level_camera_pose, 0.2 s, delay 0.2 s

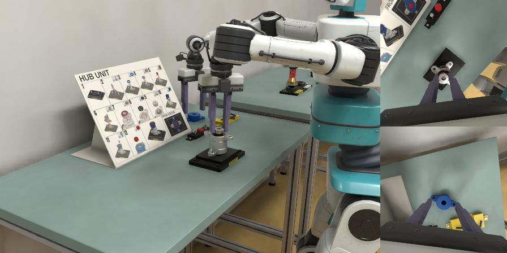R 23 482 1702, 0 100 0, 80 0 59, 76. L 95 425 1291, 0 100 0, 97 0 26, 30. Base. Camera 531, 1 31 95, 100 -2 0
R506620676500600500580500559076 L524606573500600500597500526030 B500500500

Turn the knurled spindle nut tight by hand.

L524606573500600501562500578045
